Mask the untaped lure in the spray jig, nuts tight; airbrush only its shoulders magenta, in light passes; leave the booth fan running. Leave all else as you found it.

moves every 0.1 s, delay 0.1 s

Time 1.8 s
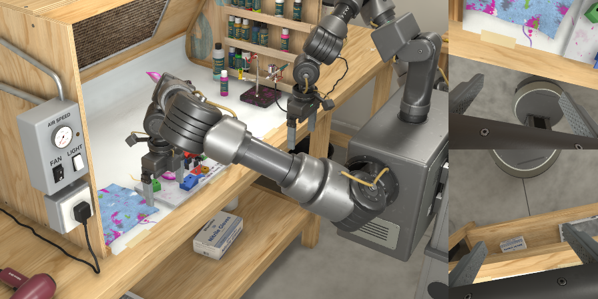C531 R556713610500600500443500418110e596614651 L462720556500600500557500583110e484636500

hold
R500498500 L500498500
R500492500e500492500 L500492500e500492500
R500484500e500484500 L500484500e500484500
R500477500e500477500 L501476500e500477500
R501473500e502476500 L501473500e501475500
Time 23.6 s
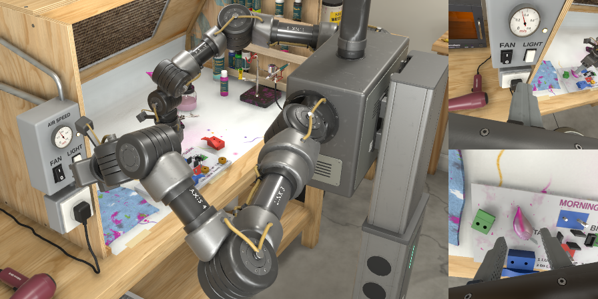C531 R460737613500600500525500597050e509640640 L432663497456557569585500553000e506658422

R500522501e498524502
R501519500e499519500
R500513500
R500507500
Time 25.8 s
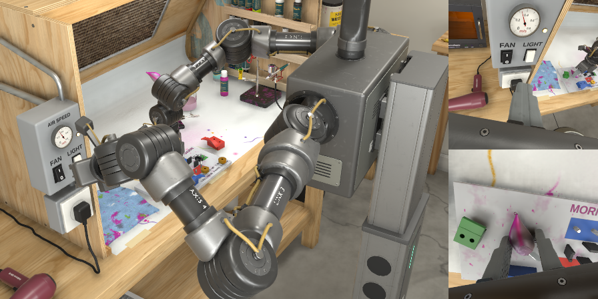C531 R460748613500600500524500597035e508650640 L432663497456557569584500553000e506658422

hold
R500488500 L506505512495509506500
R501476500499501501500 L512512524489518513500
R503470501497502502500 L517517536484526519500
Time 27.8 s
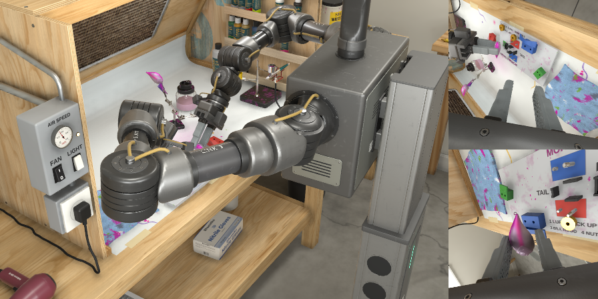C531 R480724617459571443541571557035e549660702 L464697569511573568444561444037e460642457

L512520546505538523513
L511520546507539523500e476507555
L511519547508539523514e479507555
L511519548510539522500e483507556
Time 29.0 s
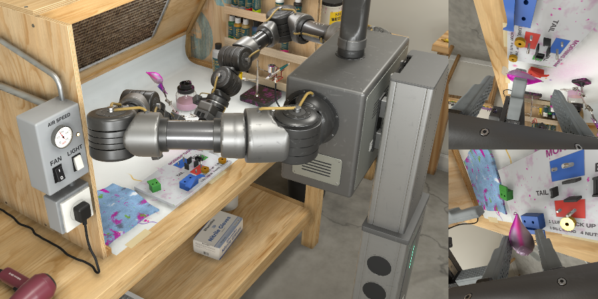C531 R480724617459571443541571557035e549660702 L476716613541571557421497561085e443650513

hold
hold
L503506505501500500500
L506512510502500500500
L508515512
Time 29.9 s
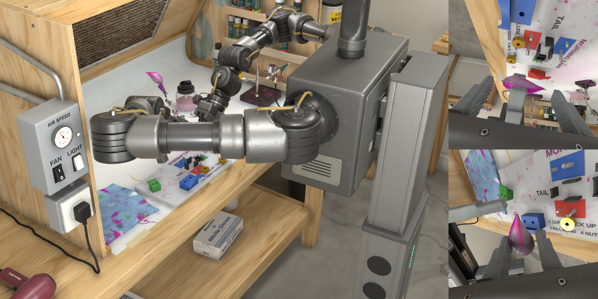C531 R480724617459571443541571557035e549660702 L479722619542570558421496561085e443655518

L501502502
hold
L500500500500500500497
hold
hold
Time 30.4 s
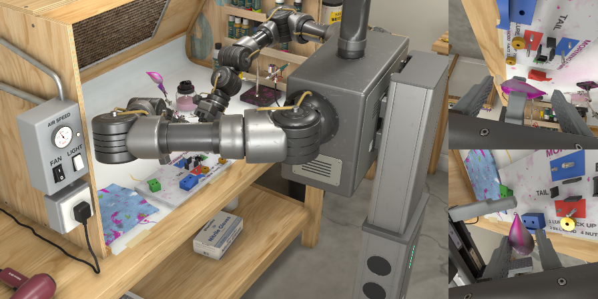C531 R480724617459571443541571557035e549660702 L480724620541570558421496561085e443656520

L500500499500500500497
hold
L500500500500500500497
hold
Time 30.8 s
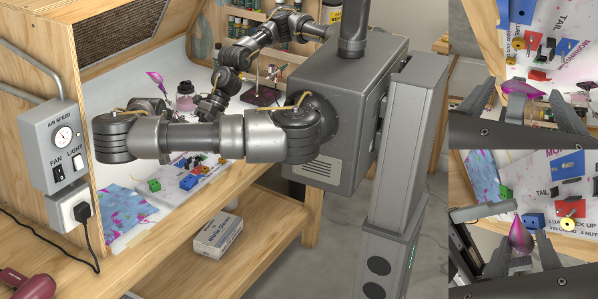C531 R480724617459571443541571557035e549660702 L480724620541570558421496561079e443656520

L501499500500500500497
hold
L500500500500500500497
L500500500
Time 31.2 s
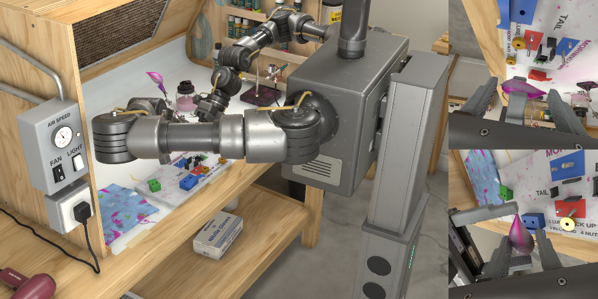C531 R480724617459571443541571557035e549660702 L480724620541570558421496561073e443656520

L500500500500500500497
hold
L501500500500500500497
hold
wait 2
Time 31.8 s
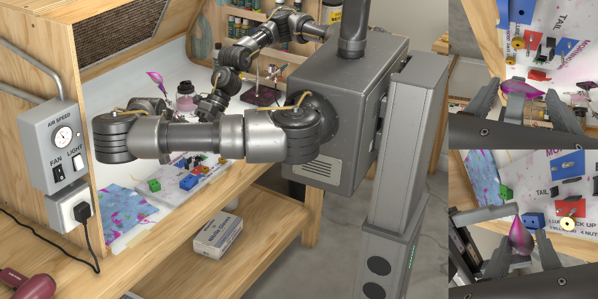C531 R480724617459571442541571558035e549660702 L480724620541570558420496561067e443656520

hold
R500500500500500500518
hold
hold
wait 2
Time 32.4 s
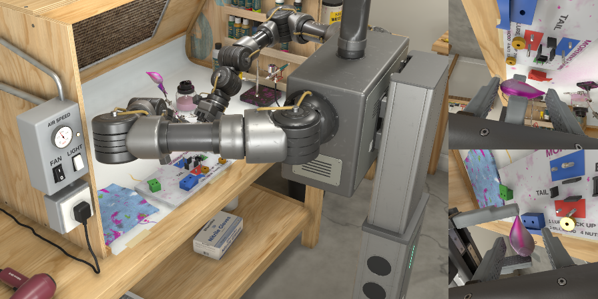C531 R480724617459571443541571558053e549660702 L480724620541570558421496561067e443656520

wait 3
R505491506
R510483514
R515480522502500499500 L500500500497498499500
R520484527505500496500 L500501502493494498500
R525489534511500492500 L499504504486488496500
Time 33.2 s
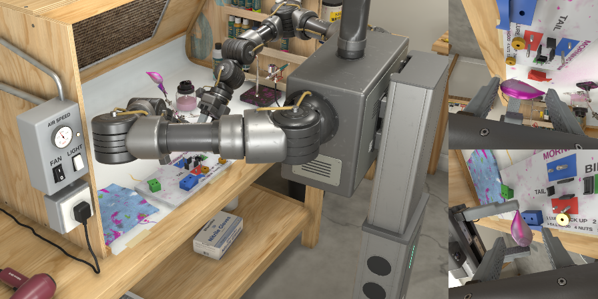C531 R483720622459571443541570558053e554656706 L480724620541570558420498560067e443656520

R529496541517500488500e507461503 L497506505480482495500
R532500545520500486500e503458499 L497506506478477494500
R533500547521500485500 L497506506477476495500
R533500547521500485500 L497506506478475496500
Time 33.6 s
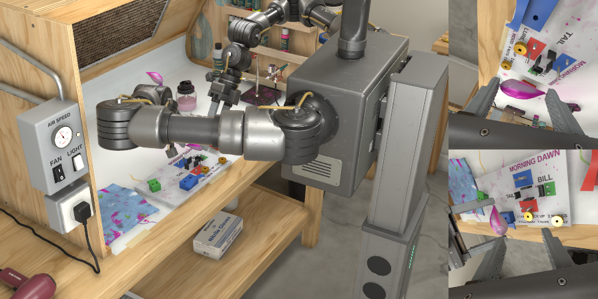C531 R495717637470586459550551570053e558642708 L479726622534581548409515539067e444652529

R533500546521500485500 L497507506479474498500
R532499544521500485500 L497507506480474499500
R530498541519500486500 L497506506481473500500
R523498532515500489500e494480491 L497505505481472501500
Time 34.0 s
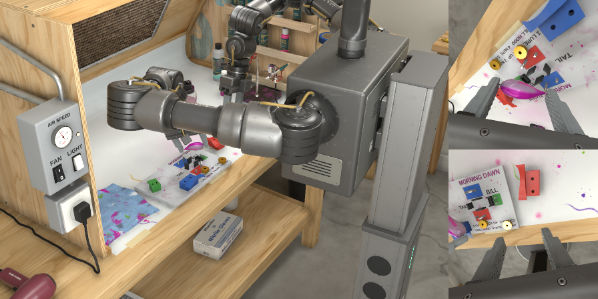C531 R508717655488598484557520580053e558631706 L478729624523592533403524499067e448648544

R516500522510500493500e495482491 L497505505482472502500
R508500511506500496500 L497505506483472504500
L497505506484471505500e523491539
L497505505485471506500e528486541
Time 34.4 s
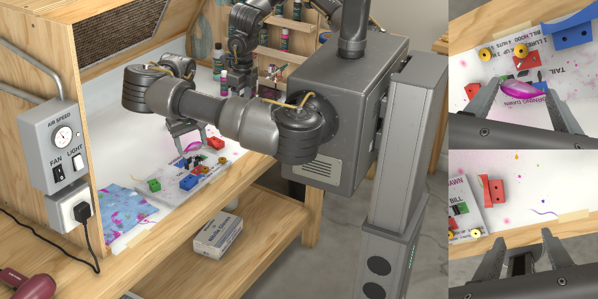C531 R515716664499600499558501581053e557624703 L477731627511598515411516457067e456645559

L497505505486472507500e530484539
L497503505488475508500e530488536
L498503503491480507500e524496527
L498501502496489504500
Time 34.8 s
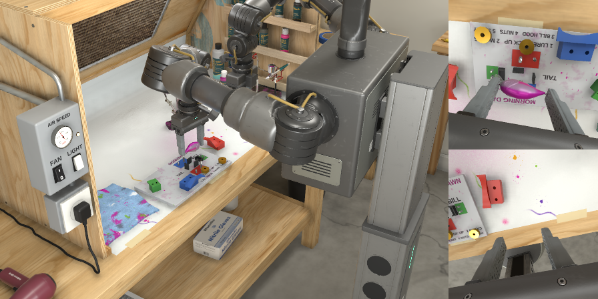C531 R515716665500600500558500581053e556624703 L475733629499600498434498425067e467640574

L499501500
hold
L500500499500500500500
hold
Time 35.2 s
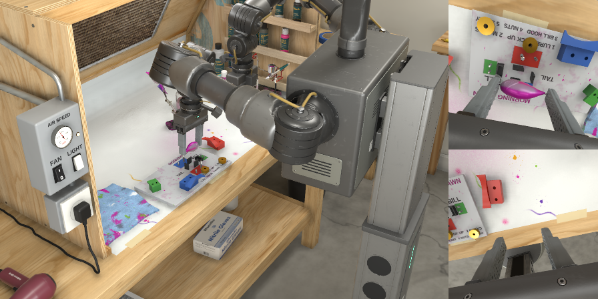C531 R515716665500600500558500581053e556624703 L475733629496600494442493419067e470640578

L500505500
L498514500499501500500
L498520500
L498521500
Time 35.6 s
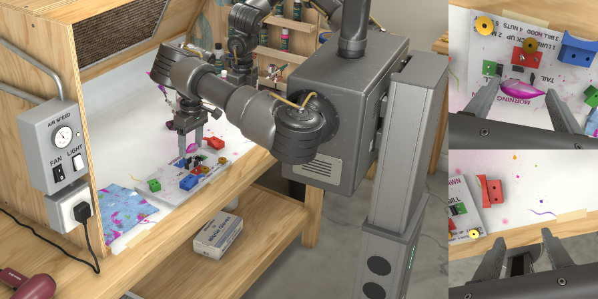C531 R515716665500600500558500581053e556624703 L475736629495600493442492419067e471642578

L499518500
L500514499
L501508500
L500504500
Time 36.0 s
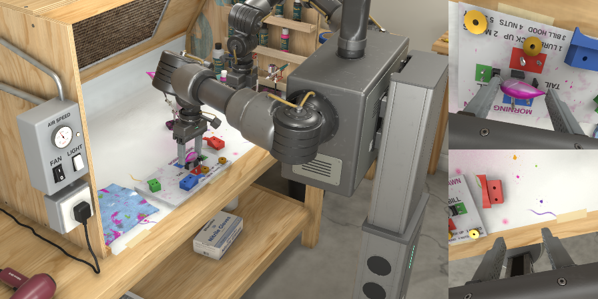C531 R515716665500600500558500581053e556624703 L474743629496600493441492420067e472647579

hold
hold
L500500500500500500511
hold
hold
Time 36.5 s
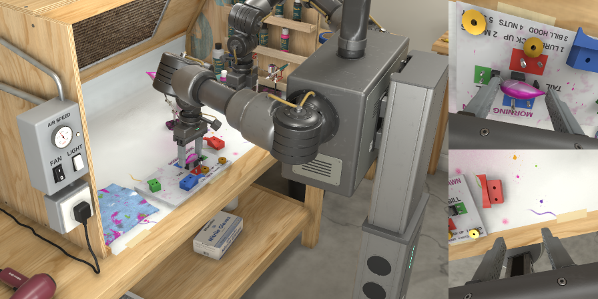C531 R515716665500600500558500581053e556624703 L474744629496600493441492419067e472648580

hold
hold
hold
L500488499
L499476497
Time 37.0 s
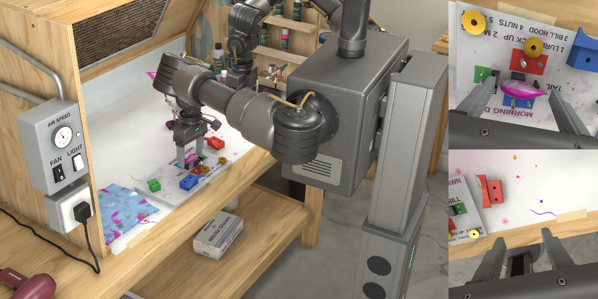C531 R515716665500600500558500581053e556624703 L474744629496600493441492420078e472648580

R498501496 L495472489
R494503490500500500503 L491476477
R485507477 L485481462e476473467
R477511465500500500505 L479484451e473471458
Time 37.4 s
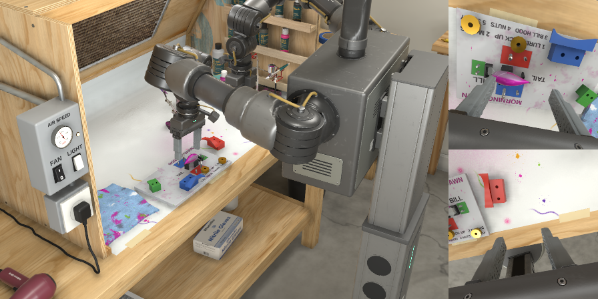C531 R513717662500600500559500581053e554624702 L472734624495600493441492420078e467641575

R471514455500499500500 L477485443e471475450
R468515451 L477485442
R467515450 L477484444
R468516450500500500505 L478485444
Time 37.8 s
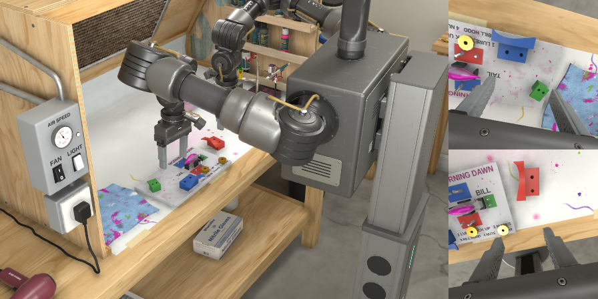C531 R501723645500600500558500582058e538628691 L462728601495600493441492419078e456631556

R468516450e461513452 L478485444
R467516450500500501503e465512450 L478485444
R467517449500499501500 L479486448
R468516450 L483488455
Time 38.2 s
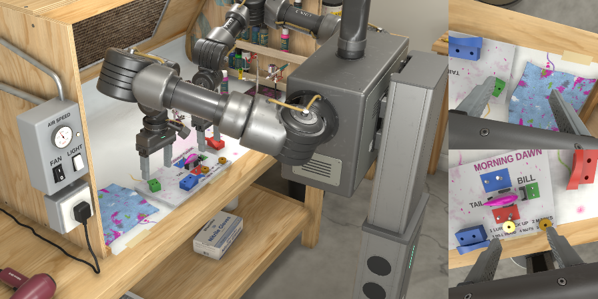C531 R488729625500600500558500582066e522633672 L453721579495600493441492419078e448626533

R471515455 L488492468
R474512462 L492494480e500493480
R481509472 L496497491
R488505483500500501503
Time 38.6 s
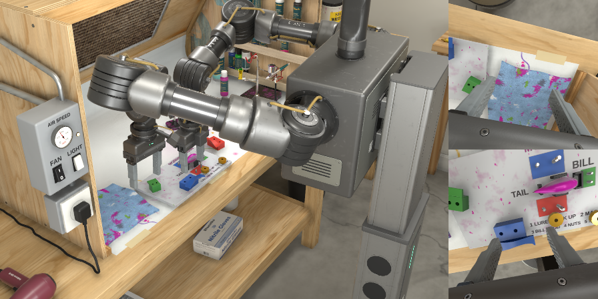C531 R476735607500600500557500582066e512640652 L448718567496600493441492419078e447623518

R495503493
R498501498
hold
hold
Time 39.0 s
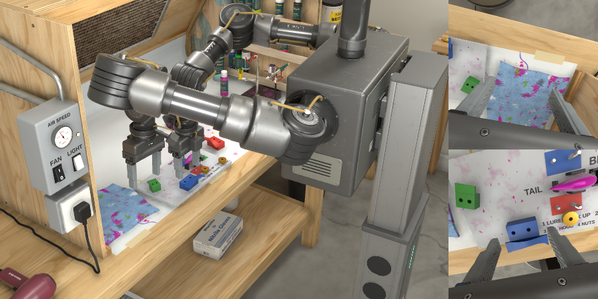C531 R474736604500600500557500582069e510641647 L448718567496600493441492420078e447622518

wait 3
R500508500
R500516500
R501522500
R500520500
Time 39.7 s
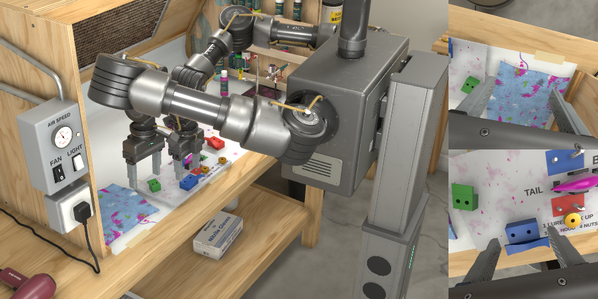C531 R474739604500600500557500582069e510644646 L448718567496600493441492419078e447622518

R501518500
R500513500
R500507500
hold
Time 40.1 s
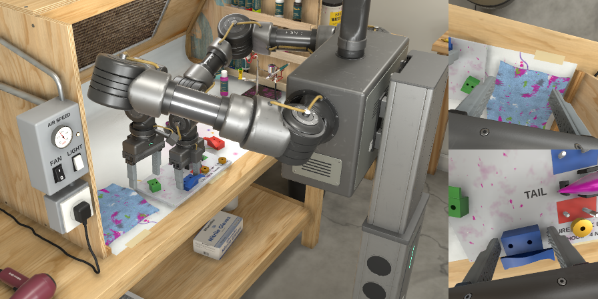C531 R474747604500600500557500582069e510649646 L448718567496600493441492420078e447622518

hold
R501500500500500500474
hold
hold
hold
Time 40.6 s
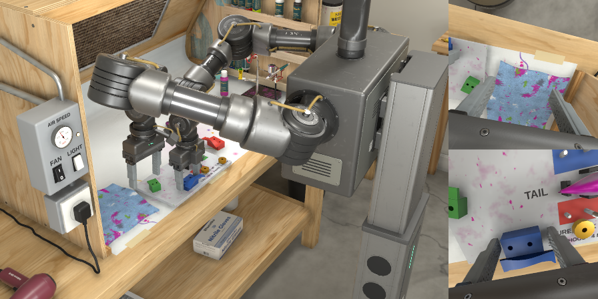C531 R474747604500600500557500582055e510649646 L448718567496600493441492420078e447622518

hold
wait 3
R500489500
R500478500
R499471502
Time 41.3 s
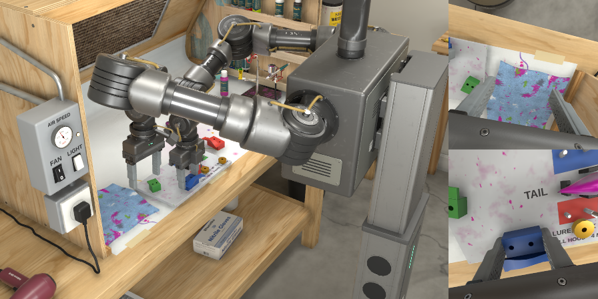C531 R474746604500600500557500582051e510649646 L448718567496600493441492419078e447622518

R499474506
R496481518
R493490531
R489497545e508492524
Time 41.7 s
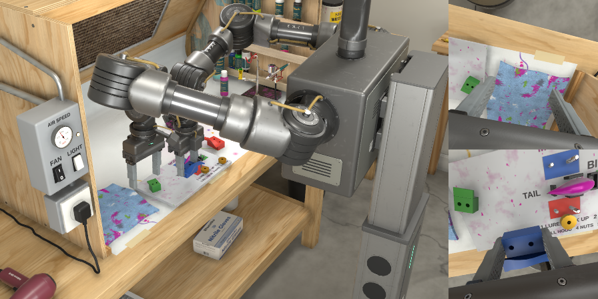C531 R473736607500600500557500582051e511642649 L448718567496600493441492419078e447622518

R487500551500501499500
R488501548
R490501540
R493501528
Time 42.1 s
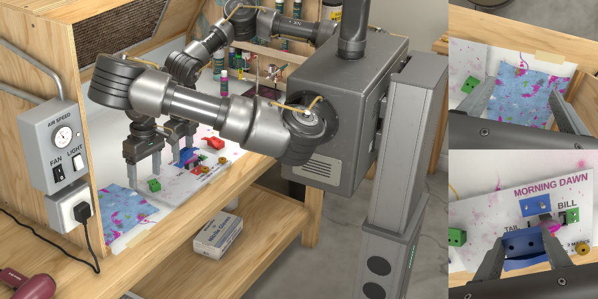C531 R469735626501600500558500582051e514640658 L448718567496600493441492420078e447622518

R496500518
R498500509
hold
hold
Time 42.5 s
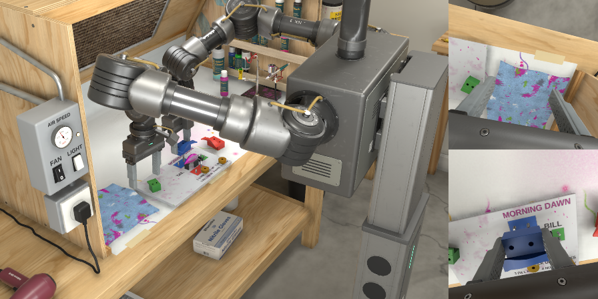C531 R467736634501600500558500582051e515640662 L448718567496600493441492419078e447622518

hold
R501505499
R501511498
R501514498
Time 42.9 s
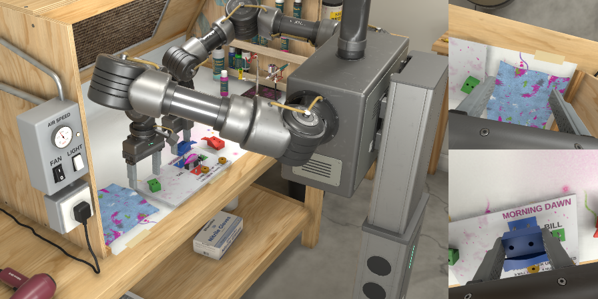C531 R467737634501600500558500582051e515640661 L448718567496600493441492419078e447622518

R500511499
R500506500
R500504500
hold
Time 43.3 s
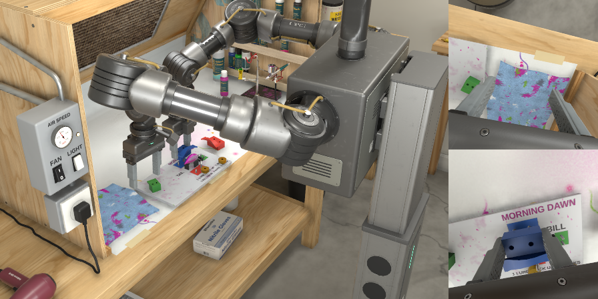C531 R467740634500600500558500582051e515643661 L448718567496600493441492420078e447622518

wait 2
R499504500
R500504500
R501504500
R501504501
R500504501
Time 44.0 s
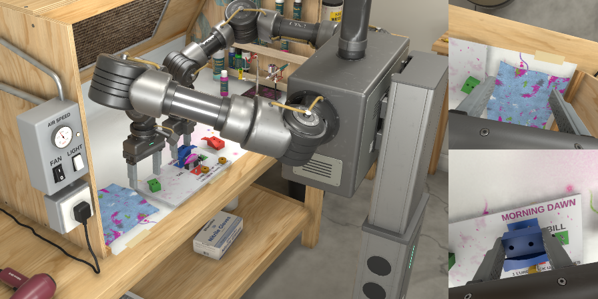C531 R467740634500600500558499582051e515643661 L448718567496600493441492420078e447622518

hold
hold
R500504500
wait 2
R499504501
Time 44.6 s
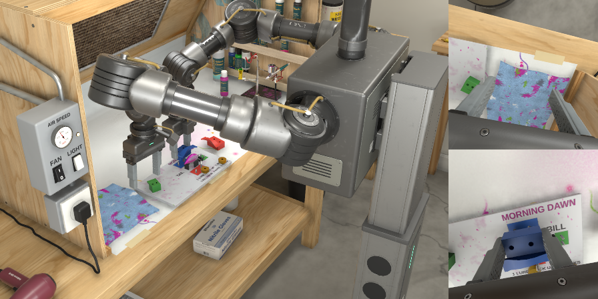C531 R467740634500600500558499582051e515643661 L448718567496600493441492419078e447622518

R498504501
R498504500
R499503498
R501500497
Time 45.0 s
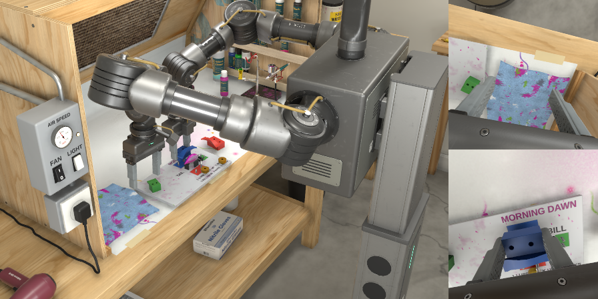C531 R467741634501600500558499581051e514644660 L448718567496600493441492420078e447622518

R502499497
R503499498
R503499499
R502499500
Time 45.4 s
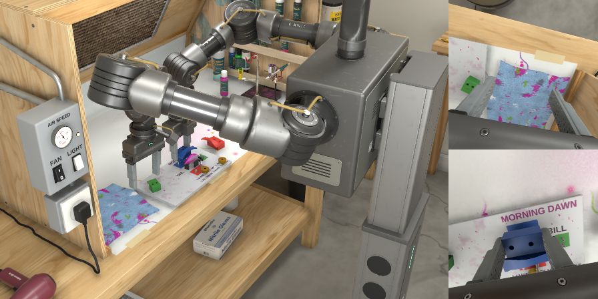C531 R467741634500600500558500582051e515643661 L448718567496600493441492419078e447622518

R501499501
R500499501
R499500500
R499500499
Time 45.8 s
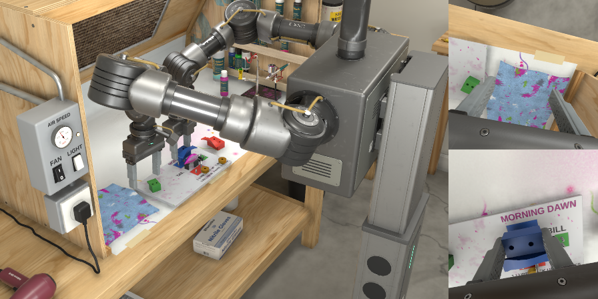C531 R467741634500600500558500582051e515644661 L448718567496600493441492419078e447622518

R501500499
hold
R501499499
hold
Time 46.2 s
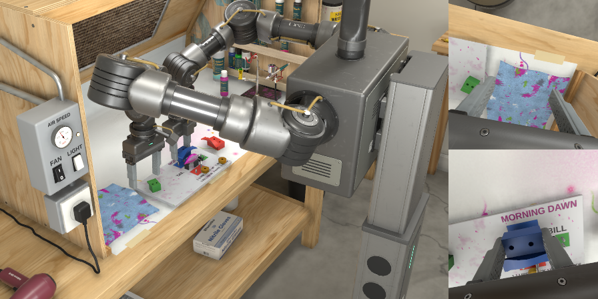C531 R467741634500600500558500582051e515644661 L448718567496600493441492420078e447622518

hold
R501505499
R500509499
R500513499
R500512499
R500511499
